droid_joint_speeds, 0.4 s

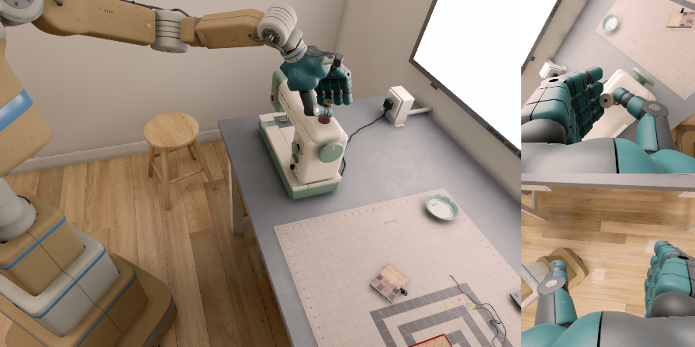R joints 44 27 76 -133 104 -124, 655 -254 1053, 19 34 -92, 76 -65 -8, 156, tips 0 -96 181, 43 93 184, 14 93 184, -14 93 184, -43 93 184. L joints 23 59 86 -141 78 -95, 621 627 1092, 52 31 -80, -2 -93 -37, 17, tips 0 23 179, 43 -20 183, 14 -20 183, -14 -20 183, -43 -20 183. Torso joints 620. Camera 793 -141 1631, -29 61 -74, 88 47 4

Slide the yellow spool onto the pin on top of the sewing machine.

[0.00, 0.00, 0.00, 0.00, 0.00, 0.00, 0.00, 0.000, 0.000, 0.000, 0.000, 0.000, 0.000, 0.000, 0.000, 0.000, 0.000, 0.000, 0.000, 0.000, 0.000, 0.000, -0.04, -0.07, -0.03, -0.06, -0.07, -0.01, 0.99, 0.000, 0.000, 0.000, 0.000, 0.000, 0.000, 0.000, 0.000, 0.000, 0.000, 0.000, 0.000, 0.000, 0.000, 0.000, 0.000]
